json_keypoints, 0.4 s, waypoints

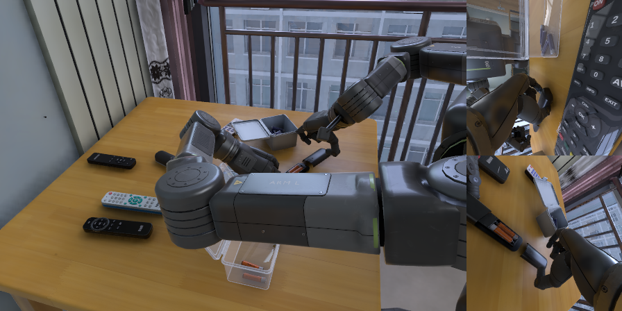R 433 -126 26, 0 -24 -97, 100 -9 2, 30, tips 16 16 107, 16 78 107, 6 43 74, -9 40 66, -21 39 59. L 453 54 11, -7 -64 -76, 99 -11 0, 13, tips 13 -33 122, 14 -77 123, 6 -45 63, -10 -43 56, -22 -42 51. Base. Camera 51 588 573, 57 -58 -58, -74 -67 -5
{"right": {"points": [433.9, -97.1, 142.8, 408.6, -124.0, 25.9, 458.4, -128.4, 26.8], "thumb": [15.6, 15.8, 106.9], "index": [16.1, 78.3, 107.3], "middle": [6.4, 43.3, 74.5], "ring": [-9.5, 40.0, 66.1], "little": [-21.2, 39.2, 59.5]}, "left": {"points": [461.8, 130.8, 102.2, 469.9, 51.7, 10.8, 436.9, 55.3, 10.8], "thumb": [13.4, -33.1, 122.0], "index": [13.7, -77.2, 123.3], "middle": [6.3, -45.4, 62.9], "ring": [-9.8, -42.5, 56.0], "little": [-21.8, -41.5, 50.7]}, "base": [0.0, 0.0, 0.000]}

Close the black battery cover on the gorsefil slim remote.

{"right": {"points": [433.9, -97.4, 112.4, 408.4, -124.3, -4.4, 458.5, -128.7, -3.5], "thumb": [16.0, 15.3, 106.5], "index": [15.9, 78.7, 107.3], "middle": [5.7, 43.4, 74.0], "ring": [-9.5, 40.0, 66.3], "little": [-21.2, 39.2, 60.0]}, "left": {"points": [461.1, 129.9, 97.0, 462.8, 52.0, 5.2, 442.9, 54.2, 5.2], "thumb": [21.8, -72.1, 100.9], "index": [25.7, -20.3, 94.3], "ring": [-10.1, -42.0, 56.1], "little": [-21.5, -41.5, 50.8]}}
